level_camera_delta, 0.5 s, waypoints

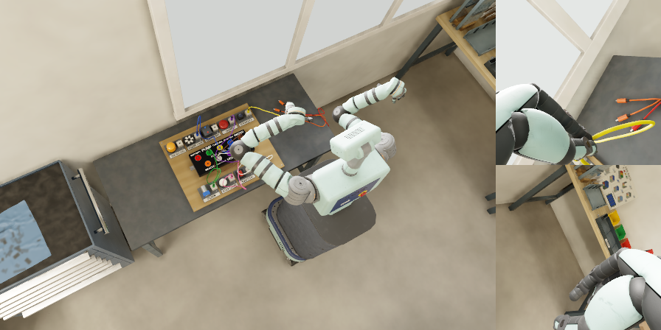R 895 1635 959, 16 97 -20, 79 0 61, 11, tips 13 23 104, 13 55 105, 5 37 62. L 318 1605 838, 1 100 0, 13 0 -99, 0, tips 13 -34 105, 14 -42 105, 5 -38 53. Base. Camera 2694, 7 94 33, 100 -7 0

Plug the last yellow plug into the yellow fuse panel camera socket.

R500500500t500500500i499501500m500500500 L608655500499500501501t502484494i503514494m500500501 B500500500
